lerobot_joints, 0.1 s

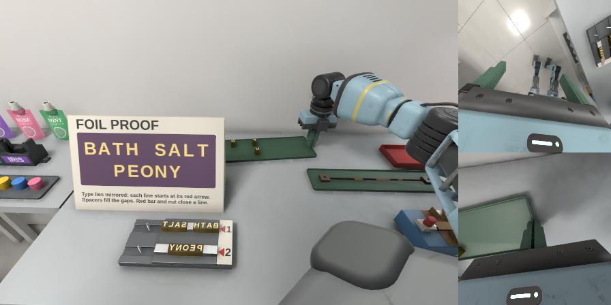R joints 99 74 -65 61 84 -89 21, 483 -668 816, 1 0 -100, -57 -82 -1, 2. L joints 157 48 -85 115 126 -107 74, 380 209 1106, -1 0 -100, 0 -100 0, 110. Torso joints 333. Base. Head -40 38. Camera 204 -56 1247, 60 -51 -61, -64 -76 0
{"right_j1.pos": 99.2, "right_j2.pos": 73.9, "right_j3.pos": -65.3, "right_j4.pos": 61.1, "right_j5.pos": 83.6, "right_j6.pos": -88.8, "right_j7.pos": 20.8, "right_grip.pos": 2, "left_j1.pos": 156.9, "left_j2.pos": 47.8, "left_j3.pos": -84.6, "left_j4.pos": 114.7, "left_j5.pos": 125.9, "left_j6.pos": -107.2, "left_j7.pos": 73.7, "left_grip.pos": 100, "t1.pos": 333.3, "forward.pos": 0.0, "left.pos": 0.0, "turn_left.pos": 0.0, "pan.pos": -40.2, "tilt.pos": 37.8}

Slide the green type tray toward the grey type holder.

{"right_j1.pos": 100.3, "right_j2.pos": 70.4, "right_j3.pos": -65.0, "right_j4.pos": 60.2, "right_j5.pos": 81.9, "right_j6.pos": -89.6, "right_j7.pos": 21.7, "right_grip.pos": 0, "left_j1.pos": 156.8, "left_j2.pos": 47.8, "left_j3.pos": -84.6, "left_j4.pos": 114.7, "left_j5.pos": 125.9, "left_j6.pos": -107.2, "left_j7.pos": 73.7, "left_grip.pos": 100, "t1.pos": 333.2, "forward.pos": 0.1, "left.pos": 0.1, "turn_left.pos": 0.0, "pan.pos": -40.1, "tilt.pos": 37.8}
